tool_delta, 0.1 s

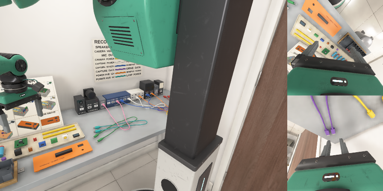R 420 479 1089, 49 87 5, -9 0 100, 30. L -423 336 507, 0 100 0, -36 0 -93, 110. Base. Camera 548, 2 39 92, 100 -5 0

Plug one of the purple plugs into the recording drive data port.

R486497515500500500500 L500500500 B500500500
